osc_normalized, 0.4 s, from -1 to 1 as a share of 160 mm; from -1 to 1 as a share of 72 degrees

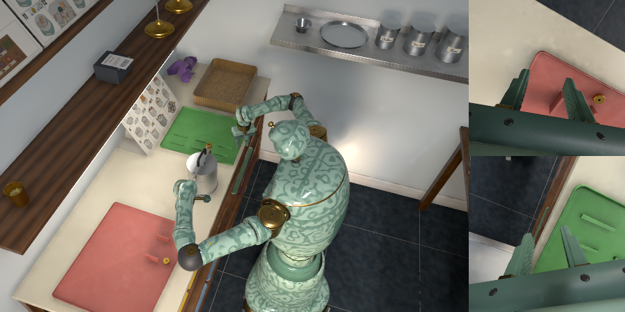R 446 -242 93, 0 1 -100, 68 74 1, 38. L 438 276 116, 0 0 -100, -41 91 0, 48. Base. Camera -116 998 1556, 29 -59 -75, -88 -47 4

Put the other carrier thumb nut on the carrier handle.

[0.000, 0.000, 0.000, 0.000, 0.000, 0.000, 0.30, 0.014, 0.560, -0.225, -0.001, 0.002, -0.042, 0.13, 0.000, 0.000, 0.000]
